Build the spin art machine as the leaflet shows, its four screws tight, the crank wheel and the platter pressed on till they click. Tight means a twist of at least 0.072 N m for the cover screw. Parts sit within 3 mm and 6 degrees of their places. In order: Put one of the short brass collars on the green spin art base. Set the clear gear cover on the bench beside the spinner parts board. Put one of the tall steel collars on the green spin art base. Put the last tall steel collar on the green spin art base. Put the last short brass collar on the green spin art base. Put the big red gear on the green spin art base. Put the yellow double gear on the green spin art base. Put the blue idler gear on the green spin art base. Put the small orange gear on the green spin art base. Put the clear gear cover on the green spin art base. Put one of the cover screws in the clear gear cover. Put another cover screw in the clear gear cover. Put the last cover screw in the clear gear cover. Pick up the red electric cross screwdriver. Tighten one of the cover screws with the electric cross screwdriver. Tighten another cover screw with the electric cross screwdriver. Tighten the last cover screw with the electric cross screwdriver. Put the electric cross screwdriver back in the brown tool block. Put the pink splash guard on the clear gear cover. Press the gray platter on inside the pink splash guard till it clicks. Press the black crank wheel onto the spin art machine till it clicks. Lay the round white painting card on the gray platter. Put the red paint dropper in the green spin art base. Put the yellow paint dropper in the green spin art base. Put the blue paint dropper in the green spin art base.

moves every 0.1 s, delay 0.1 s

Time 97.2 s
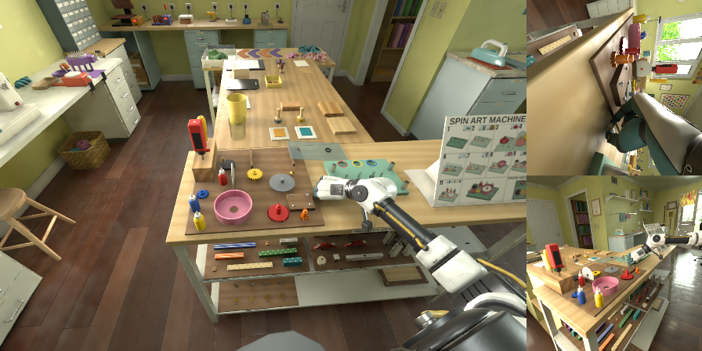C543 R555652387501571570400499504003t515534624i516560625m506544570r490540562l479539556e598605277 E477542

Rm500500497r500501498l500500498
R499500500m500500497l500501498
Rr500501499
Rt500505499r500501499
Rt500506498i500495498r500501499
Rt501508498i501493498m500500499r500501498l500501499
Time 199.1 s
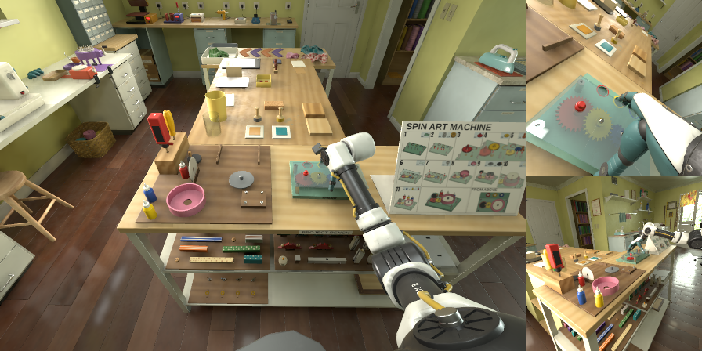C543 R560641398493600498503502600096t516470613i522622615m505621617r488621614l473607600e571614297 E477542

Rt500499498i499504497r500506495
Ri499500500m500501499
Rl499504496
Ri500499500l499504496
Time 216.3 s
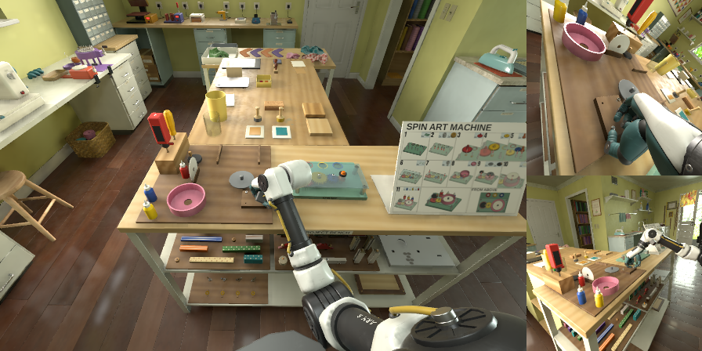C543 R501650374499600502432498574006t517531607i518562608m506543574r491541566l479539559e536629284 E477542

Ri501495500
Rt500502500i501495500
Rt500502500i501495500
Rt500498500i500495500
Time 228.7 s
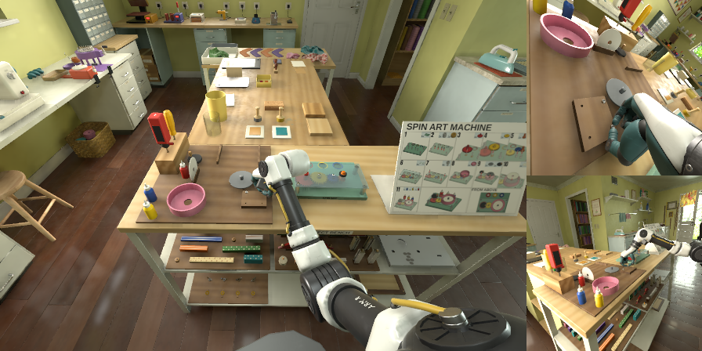C543 R502650385499600502432498574000t517534606i519555608m507543573r490541565l479539558e535624293 E477542

hold
Rm500500499
R499496499
R499494499
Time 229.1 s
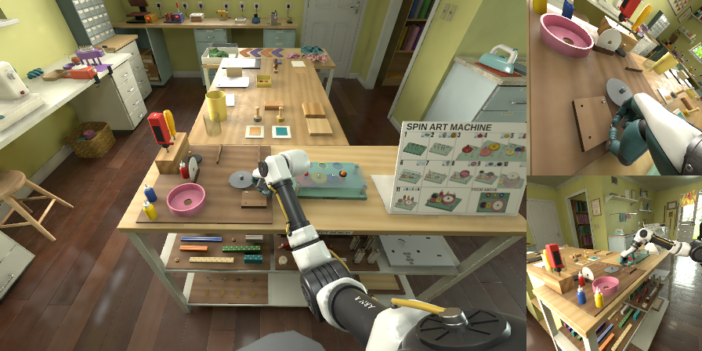C543 R502650385499600502432498574000t517534606i519554608m507543572r490541564l479539558e535624293 E477542

R499493499
R500493499t500501500i500499500
hold
hold
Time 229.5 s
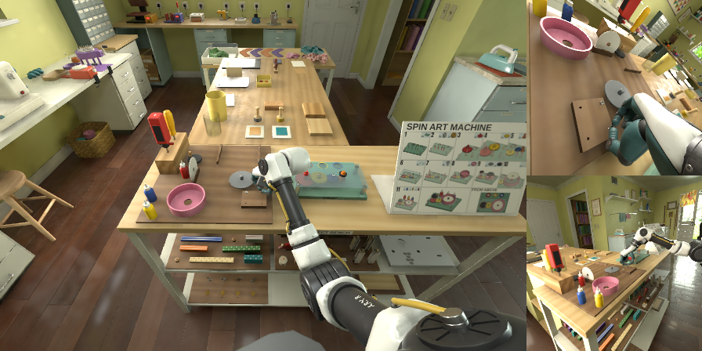C543 R502647385499600502432498574000t517535606i519554608m507543571r490541564l479539558e535624294 E477542

R499498498
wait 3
R504481502500501500500
R511466506500503500500
R526469515500507500500
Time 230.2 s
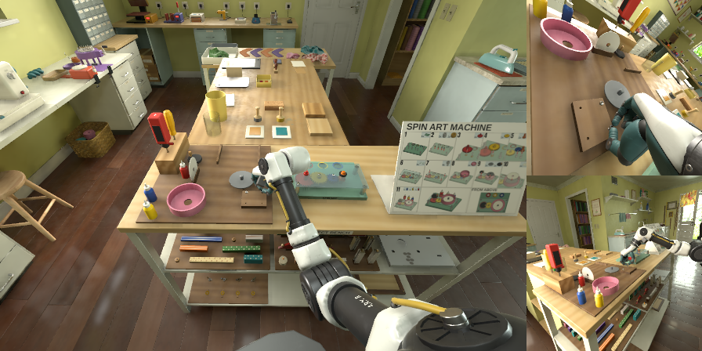C543 R502645385499600501433498574000t517535606i519554608m507543571r490541564l479539558e535623295 E477542

R539485523500510500500
R547492528500512500500
R548493529500513500500
R548492529500513500500
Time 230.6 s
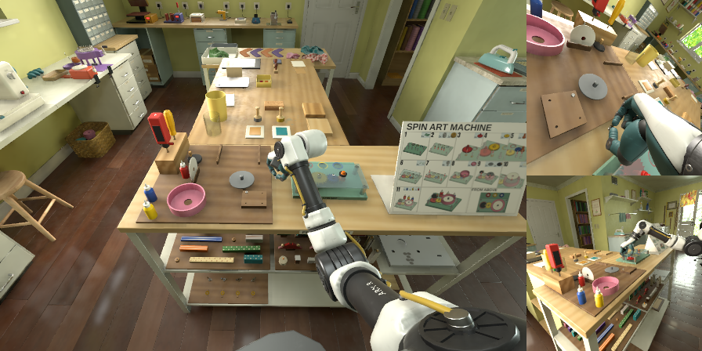C543 R517637394499600501443498582000t517535606i519554608m507543571r490541564l479539558e545618302 E477542

R546493527501512500500
R548492524501513500500
R550493520501513500500
R553493514501513499500
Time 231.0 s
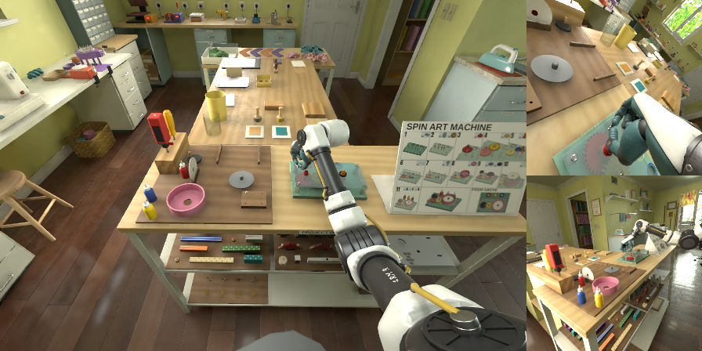C543 R537635406499600501459498591000t517535606i519554608m507543571r490541564l479539558e554610308 E477542

R555493508500513499500
R555493503500513500500
R555492501501513500500
R554492500501512499500
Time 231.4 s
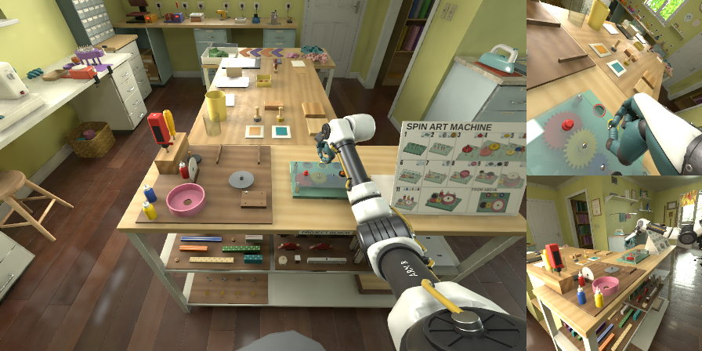C543 R560633410499600502477498597000t517535606i519554608m507543571r490541564l479539558e565605309 E477542

R554493500500512499500
R553495500500512500500
R547497500500511500500
R530506499500507499500
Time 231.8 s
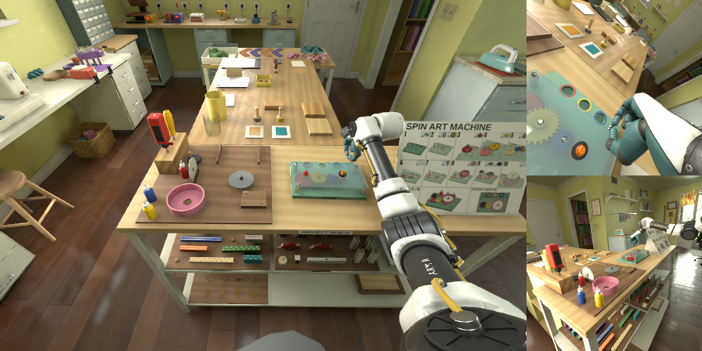C543 R583631411500600502494498600000t517535606i519554608m507543571r490541564l479539558e576600308 E477542

R512514498501503499500
R501511498
R499503498
R499498498500500500500
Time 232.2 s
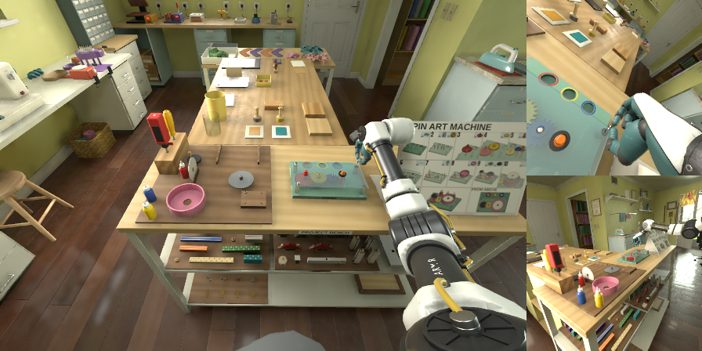C543 R591635411500600502501498600000t517535606i519554608m507543571r490541564l479539558e577599307 E477542

hold
hold
R499500498505500496500
R499502497509500493500
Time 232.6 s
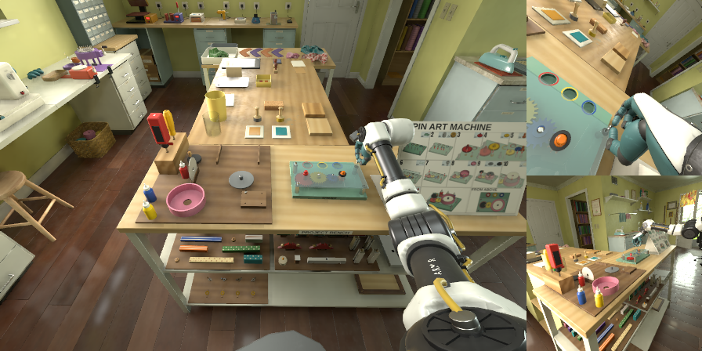C543 R591635411500600503501497600000t517535606i519554608m507543571r490541564l479539558e577599307 E477542

R499504495511500492500
R499503496511500493500
R498502497507500496500
hold
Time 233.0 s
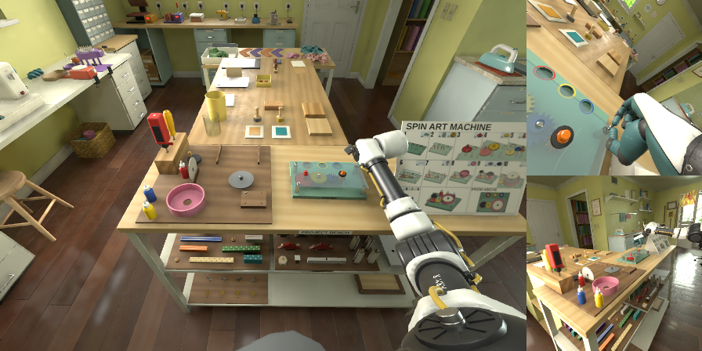C543 R591637411511598517500483598000t517535606i519554608m507543571r490541564l479539558e581605299 E477542

R499498499
hold
hold
R500499499
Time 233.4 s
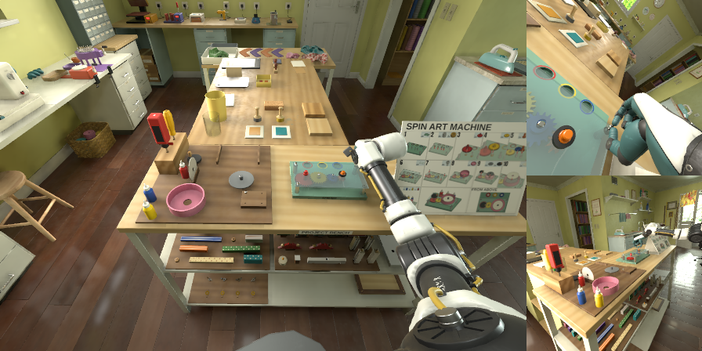C543 R591638410511598518500482598000t517535606i519554608m507543571r490541564l479539557e581606298 E477542

R500501499
R499503499
R499503499
hold
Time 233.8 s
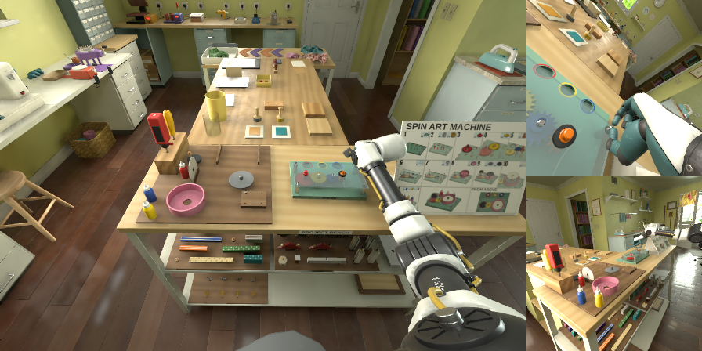C543 R591639411511598518500482598000t517535606i519553608m507543571r490541564l479539558e581606298 E477542

Ri500499500
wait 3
Rt500501500i500500499
Rt500498500i500502500
Rt500495500i499505500
Rt500492501i499511501m500500501r500500501l500500501
